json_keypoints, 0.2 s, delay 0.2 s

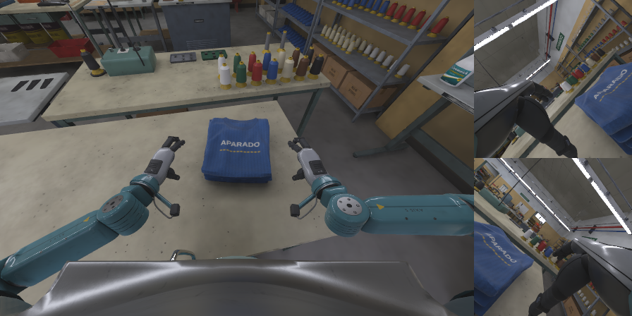R 416 -184 190, 61 7 -79, 78 9 62, 96, tips 15 -12 123, 21 103 125, 4 106 126. L 418 190 190, 61 -8 -79, -78 11 -62, 96, tips 15 12 123, 21 -106 124, 4 -107 125. Base. Head 0 54. Camera 122 0 612, 58 0 -81, 0 -100 0
{"right": {"points": [342.2, -192.5, 284.8, 370.3, -189.6, 154.5, 461.1, -179.3, 226.0], "thumb": [14.9, -12.1, 123.0], "index": [20.9, 103.5, 125.0], "middle": [3.9, 105.9, 125.7]}, "left": {"points": [344.9, 199.5, 284.2, 372.8, 196.1, 153.9, 463.3, 183.2, 225.3], "thumb": [14.7, 12.3, 122.9], "index": [21.3, -105.6, 123.9], "middle": [3.7, -106.6, 124.9]}, "base": [0.0, 0.0, 0.000], "head": [0.000, 0.948]}

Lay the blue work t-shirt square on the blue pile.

{"right": {"points": [352.4, -206.6, 300.0, 374.0, -203.3, 168.6, 468.0, -191.6, 235.5], "thumb": [14.8, -12.2, 123.7], "index": [21.0, 105.5, 124.2], "middle": [4.0, 106.1, 125.7]}, "left": {"points": [358.4, 213.4, 300.0, 380.1, 210.1, 168.6, 473.7, 195.7, 235.6], "thumb": [14.8, 12.5, 122.8], "index": [21.2, -105.7, 123.9], "middle": [3.8, -106.7, 124.9]}, "head": [-0.002, 0.948]}
